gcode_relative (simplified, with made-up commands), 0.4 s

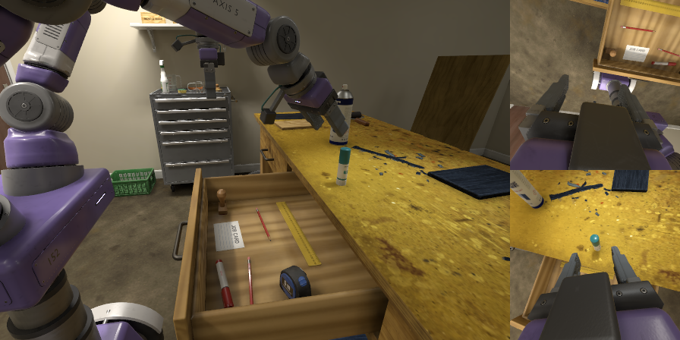R 696 3 1083, 64 27 -72, 39 -92 0, 60. L 442 314 1126, 0 0 -100, 0 -100 0, 94. Camera 452 -522 1216, 13 91 -39, 99 -15 -1

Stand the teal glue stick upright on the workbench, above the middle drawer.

T1 G91 G1 X-1.1 Y-0.1 Z1.4
